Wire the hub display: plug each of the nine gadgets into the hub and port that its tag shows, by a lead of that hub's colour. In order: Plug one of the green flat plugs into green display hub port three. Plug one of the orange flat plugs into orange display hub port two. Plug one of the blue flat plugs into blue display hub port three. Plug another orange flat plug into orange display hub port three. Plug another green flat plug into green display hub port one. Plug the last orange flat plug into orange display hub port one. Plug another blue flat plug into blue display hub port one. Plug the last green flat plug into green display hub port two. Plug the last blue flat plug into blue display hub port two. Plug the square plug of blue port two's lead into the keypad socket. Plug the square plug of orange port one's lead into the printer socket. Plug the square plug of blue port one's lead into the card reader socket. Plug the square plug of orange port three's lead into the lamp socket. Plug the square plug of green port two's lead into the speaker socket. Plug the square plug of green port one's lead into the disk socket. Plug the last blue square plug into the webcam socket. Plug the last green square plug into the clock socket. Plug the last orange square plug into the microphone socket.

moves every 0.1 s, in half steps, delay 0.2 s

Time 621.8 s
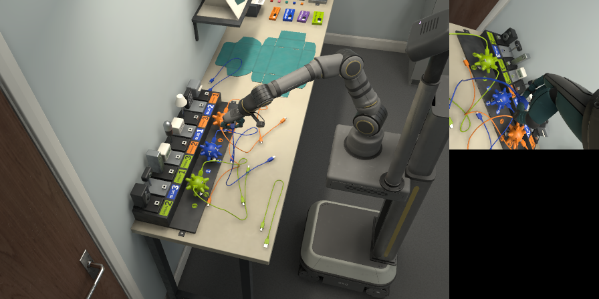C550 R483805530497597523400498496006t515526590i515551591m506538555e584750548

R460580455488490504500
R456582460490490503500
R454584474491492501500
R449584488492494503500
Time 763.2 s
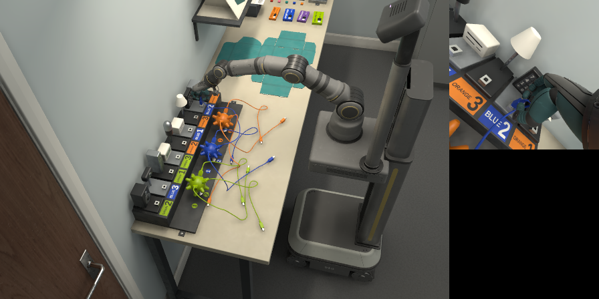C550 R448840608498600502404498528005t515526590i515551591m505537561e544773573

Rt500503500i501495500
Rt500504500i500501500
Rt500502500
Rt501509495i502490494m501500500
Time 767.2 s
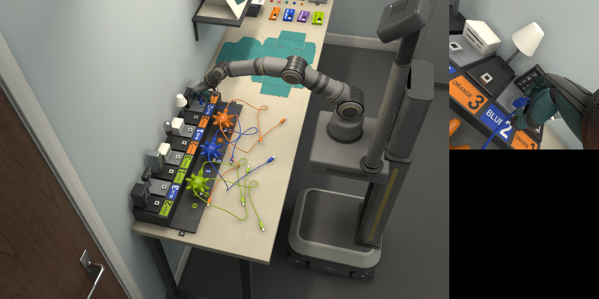C550 R448842608500600501404499528017t514518591i514559591m505536562e543774573

R497422458
R505386449m499500501
R524358455m500500498
R541350465i500499500m500499497
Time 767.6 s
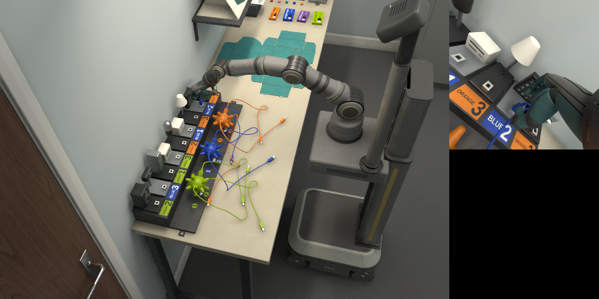C550 R447835604500600501404500528017t514519591i514560592m505537566e544773571

R546368479
R539396486
R525436494i500499500m500500499
hold
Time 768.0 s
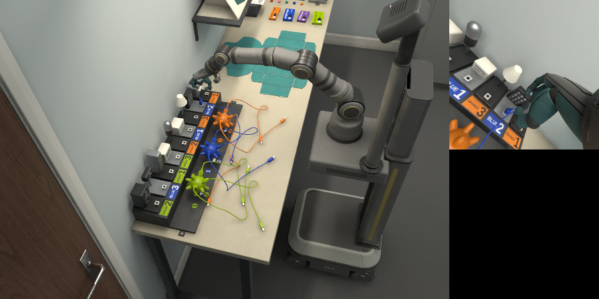C550 R453813599500600501404499528017t514519591i514560592m505536563e551763567

hold
hold
hold
hold
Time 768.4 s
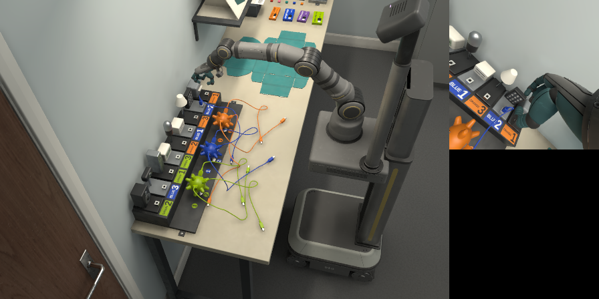C550 R455807598500600501404500528017t514519591i514559592m505536562e555760566

Rt500500501i500501501
Rt501496507i499507508
Rt500485513i498518513
Rt501475511i499523510
Rt499477506i500519504
Rt498484500i501511499
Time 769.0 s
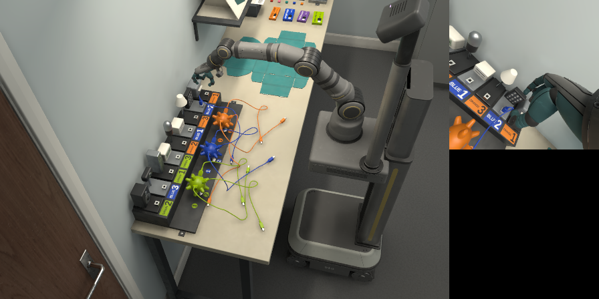C550 R455807598500600501404500528033t514510601i512573603m505536562e555760566

hold
hold
Rt500499500
hold
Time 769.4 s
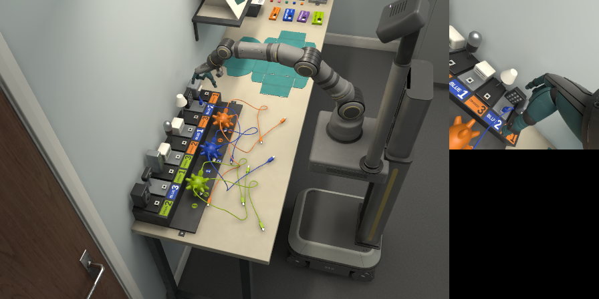C550 R455807598500600501404500528060t513490603i513588604m505536562e555760566

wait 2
R525500497502490499500t500505501i500490501
R551500492502478496500t500510501i500484501
R585498488504460492500t500512501i500484501
R609498483506444488500t500513500i500486500
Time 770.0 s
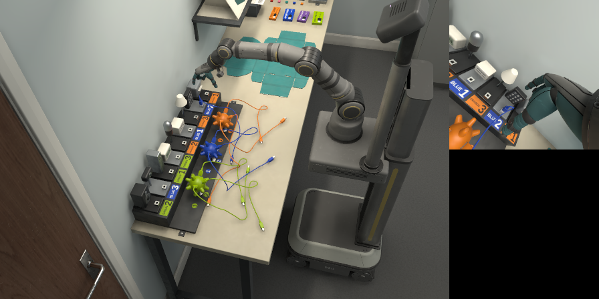C550 R456808598500600501404500526055t513492604i513582605m505536562e555759566

R622498481508430484500t500512500i500486500
R624498479509420481500t500512500i500488500
R624500479509412479500t500512500i500495500
R624500479507406475500t500510500i500496500
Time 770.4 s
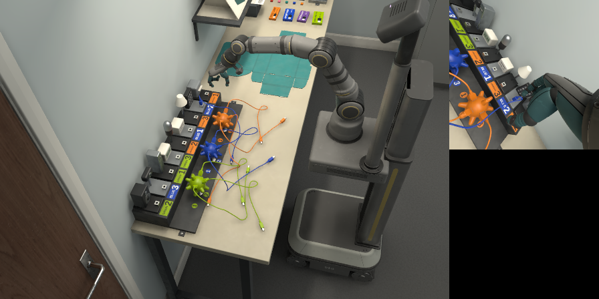C550 R473807595505600506400506497030t513508605i513564605m505536562e567751567

R624500479504402472500t500501500i500496500
R622500481502400469500t501515497i502480495m500500498
R619502480501400464500t500503500i500499500m500500501
R617504481499400461500t500513497i501492497m500500499
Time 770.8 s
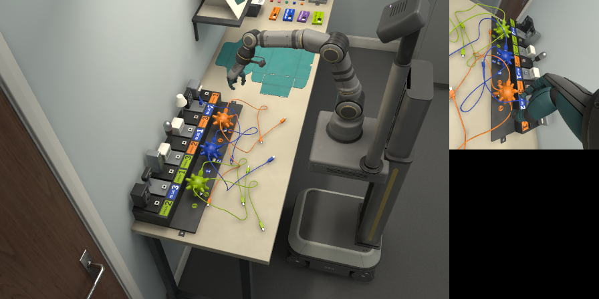C550 R492808592513598515415519451018t513517605i513557605m505536562e577747568

R616512483497400458500t499497501i499510502m500500501
R611524483493402456500
R600548484490404453500i499508502
R585572488489404451500
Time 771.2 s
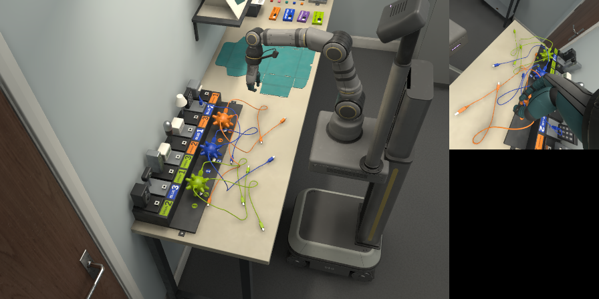C550 R511809589521595525457532415008t513525604i513553604m505536562e579746568

R569596489487406448500
R557614490486406446500
R549630492484410445500e408548505
R544640493482412444500
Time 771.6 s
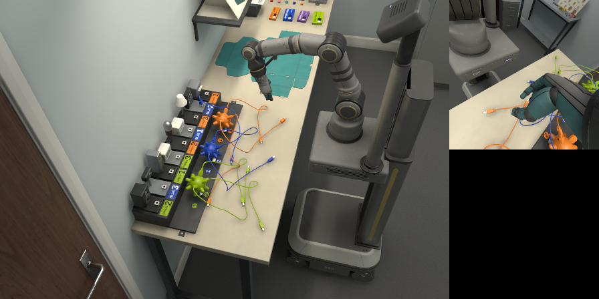C550 R525820587530589533513530406014t512521605i513558605m505536562e575748569

R539642496482422449500
R536636501483434456500
R529614509488454469500
R521590515491472481500
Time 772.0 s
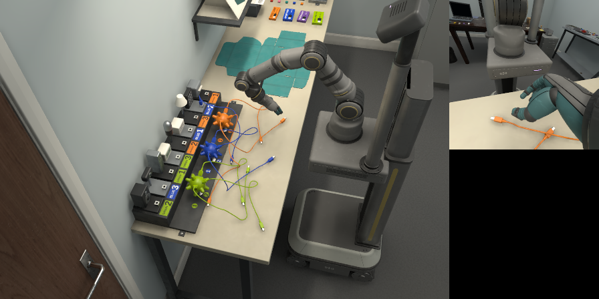C550 R532841586539583541561511421014t512521605i513558605m505536562e560756570

R512560513
R505536511
hold
R501506504
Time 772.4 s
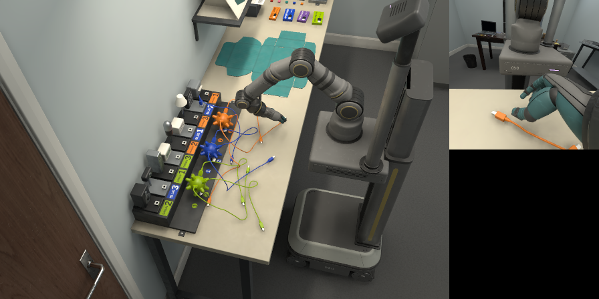C550 R535855588541580544573500432014t512521605i513558605m505536562e550765572

hold
hold
hold
R492508516500502500500
R485518531503504500500
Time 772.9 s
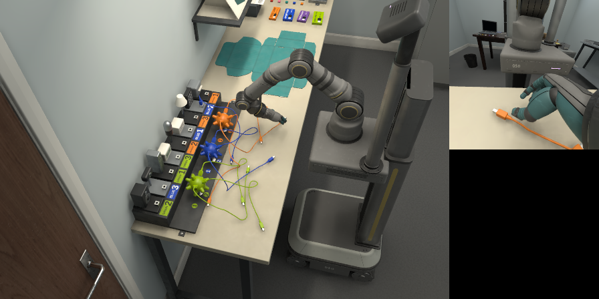C550 R535857589541580544573500432014t512521605i513558605m505536562e549766572

R489530535
R501536532
R512542526500502500500
R516542523
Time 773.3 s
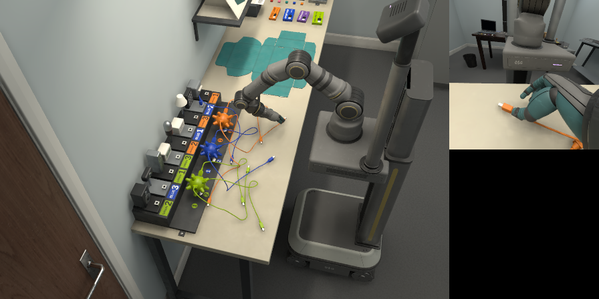C550 R534860592542580544572500431014t512521605i513558605m505536562e548769574

R515534517
R511526512
R507516507
Rt500504500i500498500
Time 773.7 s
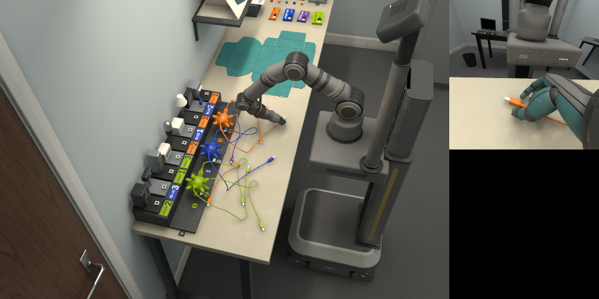C550 R536866596542580543572500430014t512521605i513558605m505536562e546772576

R501504502t500506500i500495500
hold
Rt499506500i500495500
Rt499505500i500495500
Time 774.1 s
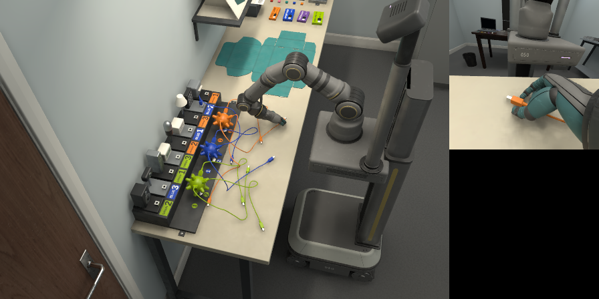C550 R536867596542580543572500430010t514524605i513556605m505536562e545773576

Rt499505500i500494500
Rt499506500i501494500
hold
Rt499509497i501491497m500500499
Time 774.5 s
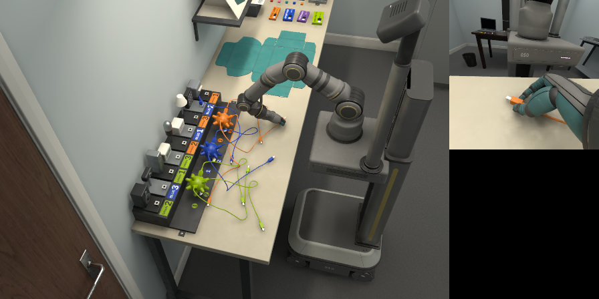C550 R536867596542580543572500430003t514529605i513552606m505536562e545773577

Rt500516493i502483493m500500497
Rt501522489i504478489
R498498501i504479490m500500497
R498492501t501523490i504478490m500500497
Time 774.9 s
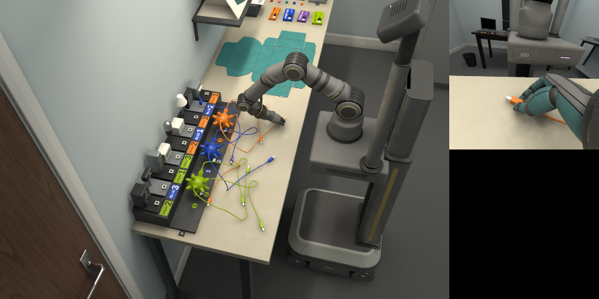C550 R536867596542580543572500430000t514530605i513549606m505536560e545773577

R498480501t502522491
R501466502t501516495i502484494m500500497
R501446502t501510497i501489496
R501430502m500500497
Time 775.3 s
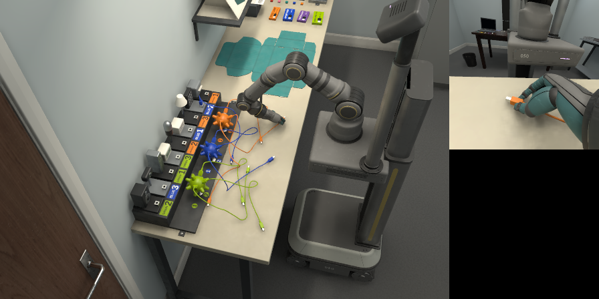C550 R536866596542580543572500430000t513531604i514550606m505537557e546772576

R500430500
R500442500m500500498
R500464500
hold
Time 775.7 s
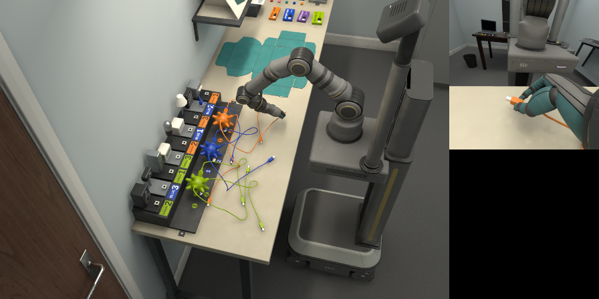C550 R536856596541580543572501430000t513530605i513550606m505537554e550767575

Rm500501499
hold
R501498502
hold
R501494502
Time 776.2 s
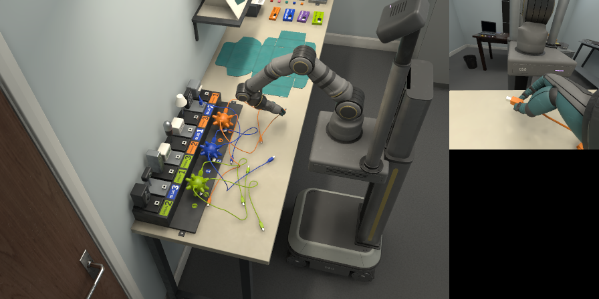C550 R536853596542580543572500430001t513530605i513550606m506538553e551765575

R497470502501504504500
R494436505503510508500
R483392510506526518500
R476356515508540529500
R470334520513556538500
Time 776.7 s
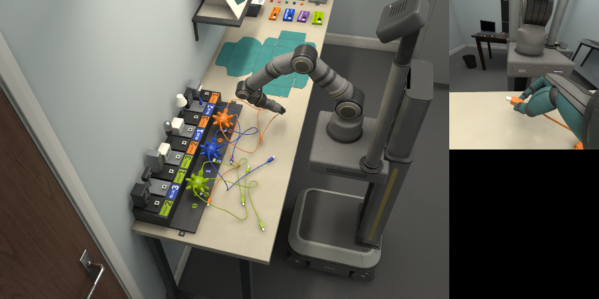C550 R536849596541580543570502429001t513530605i513550606m506538553e553763575

R465324520515568544500t502513495i502486495
R460326524515578548500t502515494i502484494
R453332527514586549500t502517493i503482493
R434356538512590551500t503519492i504480492
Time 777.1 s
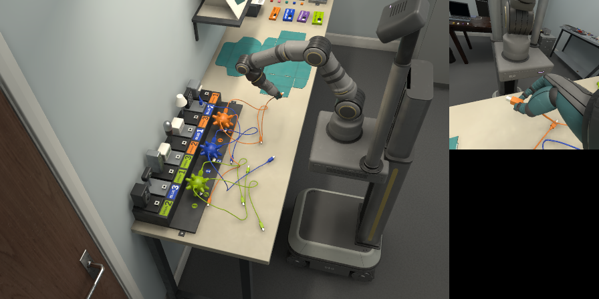C550 R531826598537585538548517414001t513530605i513550606m506538553e565753573

R414382548510592547500t502521492i504478491
R392420559507594544500t502522491i504477490
R377452565506596542500
R367478569505596541500
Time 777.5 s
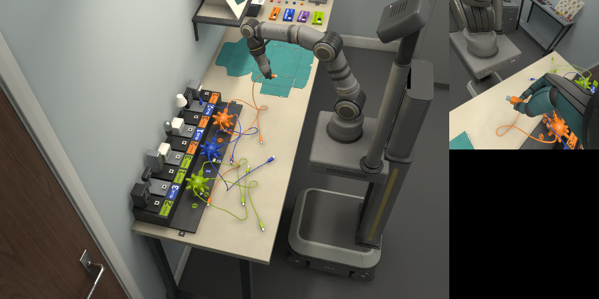C550 R522802603529591529498531405000t514531604i513550606m506538553e572750574

R364490572503598538500
R360498572500598537500
R358506573497600534500
R356520575495602531500
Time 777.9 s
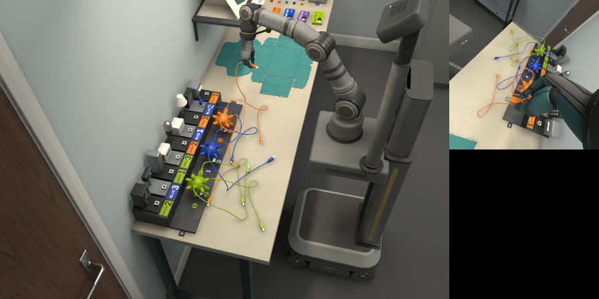C550 R503796613521596519446528421000t513531604i515550606m506538553e566755580

R358540573492602530500t505522490
R369576568490600527500e448554510
R386610558490596524500
R406640548490590520500
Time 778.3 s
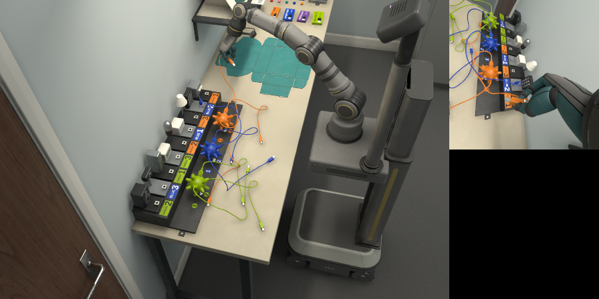C550 R481798624512599508409515461000t513531604i515550606m506538553e558764586

R422658539489582515500
R439658532491564511500
R450648524493546507500
R465622516
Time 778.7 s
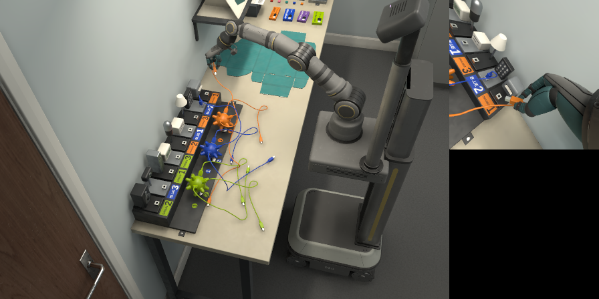C550 R464817632503600498400503508000t514531604i515550606m506538553e551770585

R473596510
R484564505
R490538503501502502500t503515495i501483493
R496520501t502509497i500488496
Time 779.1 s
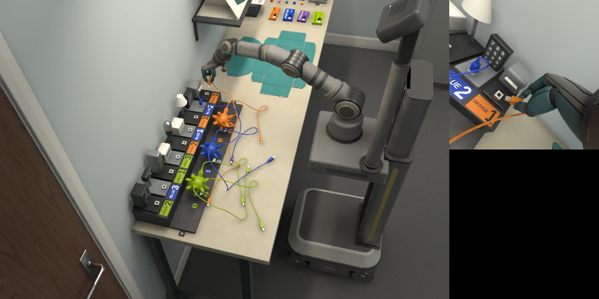C550 R457837635499600495404501528000t515531604i515550606m506538553e546778586

hold
Ri502489496
hold
hold
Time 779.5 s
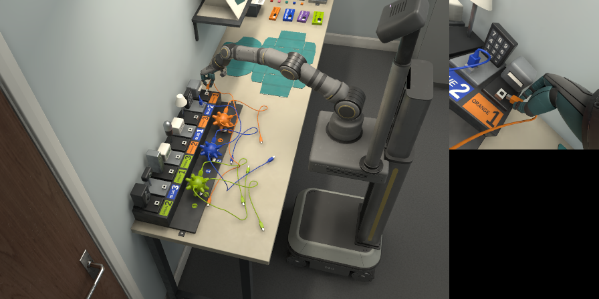C550 R456842635499600495404500528001t517531605i513550606m506538553e545781587

hold
R504504499t498509497i501490497
R508508497498502501500t498508498i501491497
R508508494t498507498
Ri501492497m500500501
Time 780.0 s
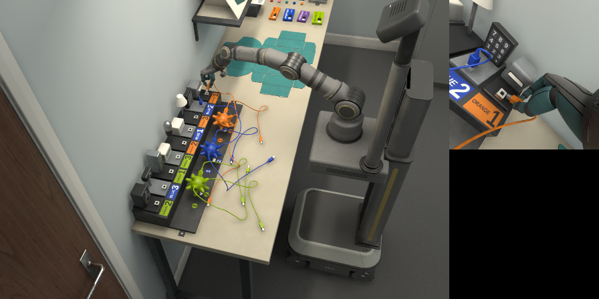C550 R456842635499600495404500528001t516530605i513550606m506538553e545781587

R502498496
R499494496t499507498i501493498m500500502
R499490496
R498490494
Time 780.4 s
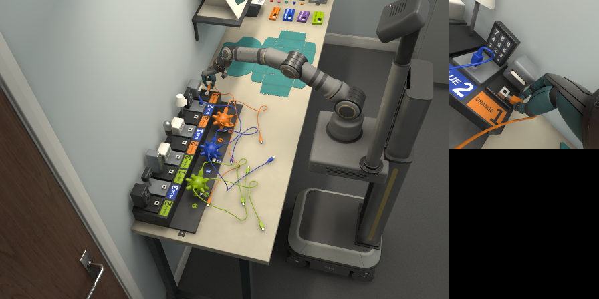C550 R457843634498600495404500529002t515530605i513550606m506538553e545779586

R497488492t500506498m500500501
R499490491
R497490490
R497490490
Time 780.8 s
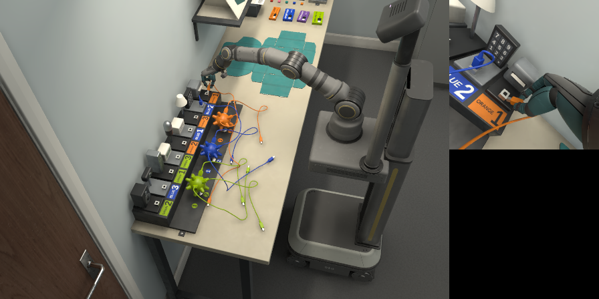C550 R457842633498600495404500529002t514530605i513551606m506538555e545779585

R496492488m500499501
R496492488
R496494488
R496494488t499507498
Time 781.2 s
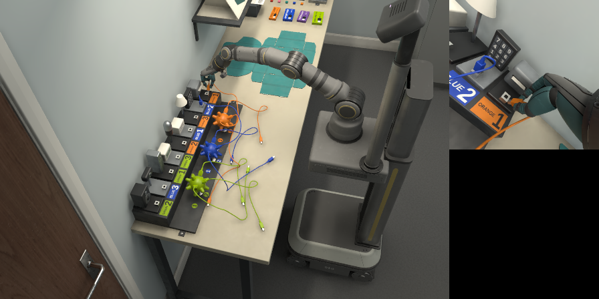C550 R456840632498600495404500529002t514530605i513550606m506537555e545778584

R497496490499500498500
hold
hold
hold
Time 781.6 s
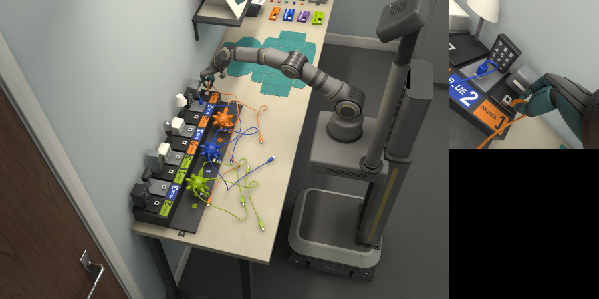C550 R456840630498600495404500529001t512530605i513550606m506537556e545777583

Rt501508498i501491498
Rt502509497i502490497m500501499
R501498502t502512496i502487495m500501498
R502494506t502517494i503483493
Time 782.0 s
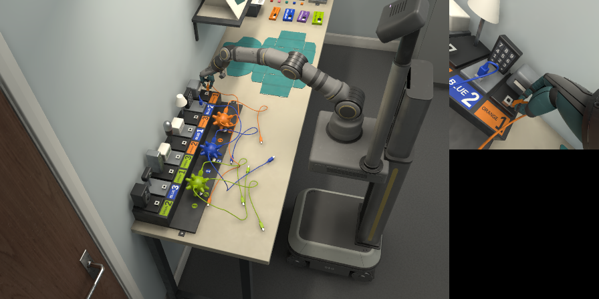C550 R456839630499600495404500529001t512530605i513550606m506537556e545777583

R503490508501498502500t502518494i503482493m500500498
R502482499505488506500t502514496i502487496
R499476488510478510500t502509497i502491497m500500499
R497480485511476512500
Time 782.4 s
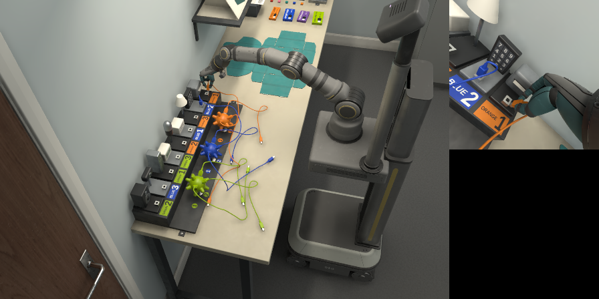C550 R456839630499600495404500529001t512530605i513549606m506538554e545777583

R497490485510478510500t501510497
Rt501510497
R499500496
hold
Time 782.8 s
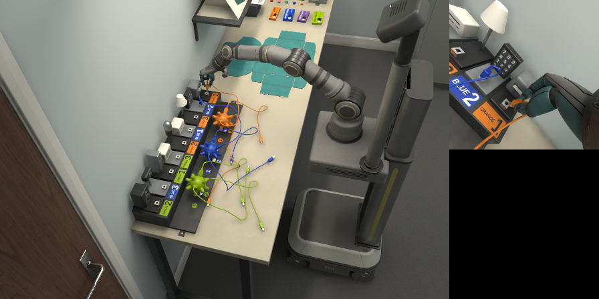C550 R455836628494600499402494518002t512530605i514550606m506538553e547774584

hold
hold
R502500499498514504500
R502500499496530508500
R503498498495540511500
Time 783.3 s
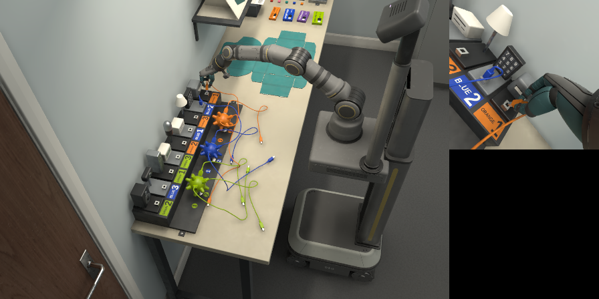C550 R455836628492600500401492515002t512530605i514550606m506538553e548773584

R503498498495542511500
R502498499497534510500
R502500499497522507500
R500500500500512503500
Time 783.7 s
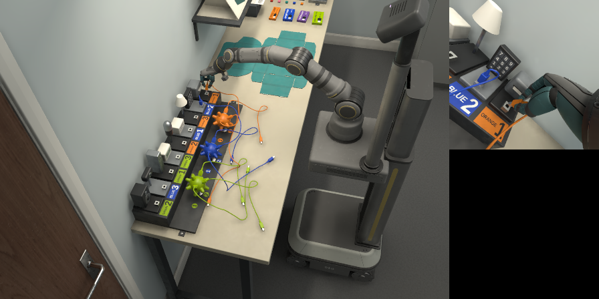C550 R455836627488599500406488532002t512530605i514550606m506538553e549770580

hold
hold
hold
hold
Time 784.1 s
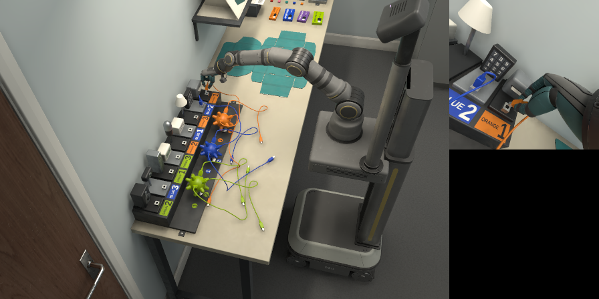C550 R455836627485599500410486541002t512530605i514550606m506538553e548769577

R500502500499502498500
R500506500
R500508500
R500510500
R500510500
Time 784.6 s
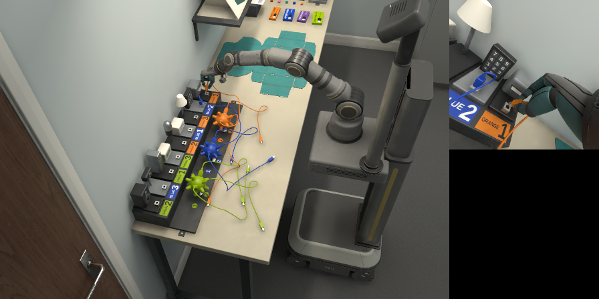C550 R455837627486599500410487542002t512530605i514550606m506538553e548769577

R500508500
R501506502502500499500
R500502500504500495500
R497502500510498483500
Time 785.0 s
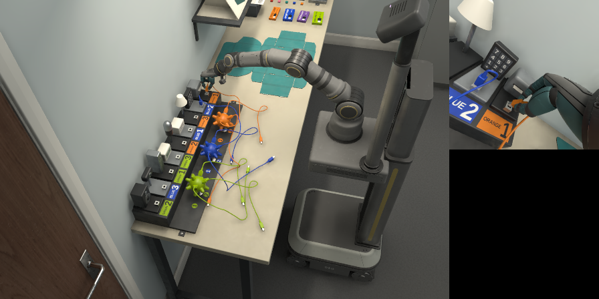C550 R455838627486599500410487542002t512530605i514550606m506538553e548770577

R495500496519498471500
R494500495526502464500
R491500491530506463500t501512496i501489496
R494500492529500472500t501511497i501489497
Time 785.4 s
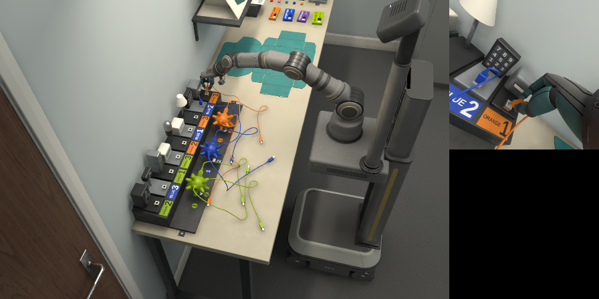C550 R455839627493600504409492541002t512530605i514550606m506538553e545772575

R495500494526490481500t501510497i501490497
R498500494520482490500
R498502494518480494500
R498504494516488495500
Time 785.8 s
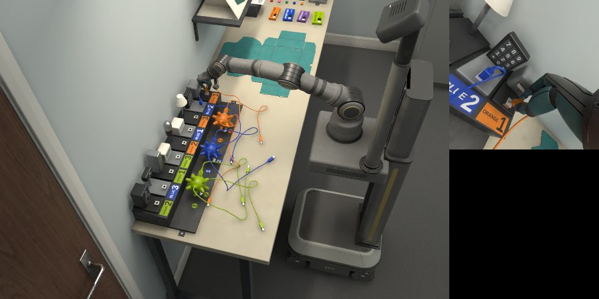C550 R454839626509598519409501541001t512530605i513550606m506538553e540778569

R496506491518500497500
R496506491516508498500
R494506492514508499500t501511496i502488496
R496506495510506500500t501513496i502487495
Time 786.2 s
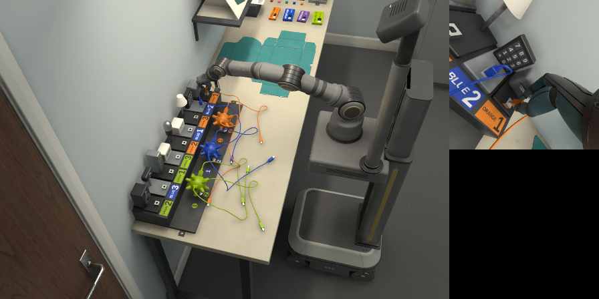C550 R454839626510595529406500534001t512530605i513550606m506538553e540778566

R499504498t502515495i503485494
Rt503516495i503484494
Rt503518493i503483493
Rt503518493i502482493
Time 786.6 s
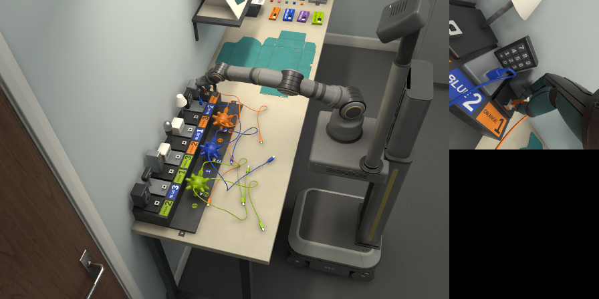C550 R453839624512593535407498537001t512530605i514549606m506538553e539780562

hold
hold
R502504503500502500500t504526488i502473486
R504506505498506501500t506535480i504465478
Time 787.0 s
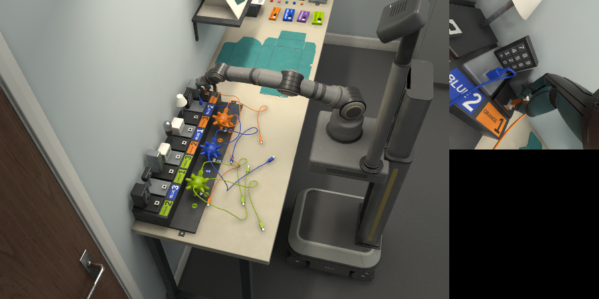C550 R453839625512593536407498537000t512531605i516550606m506538553e539780562

R505508506t506536479i505465477
R505510506498506501500
R505512506e496512491
R504516505e494514492
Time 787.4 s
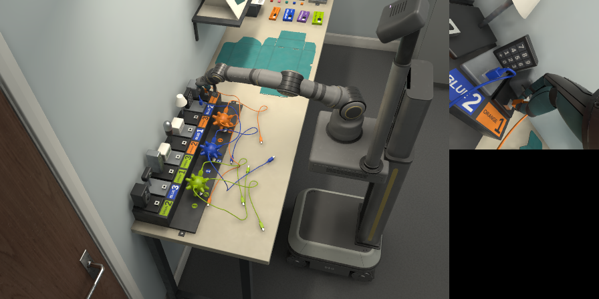C550 R453840625512593535408497539000t510532604i514549606m506538553e539780561

R504518505500502500500e496510495
R504520505
hold
R504520505
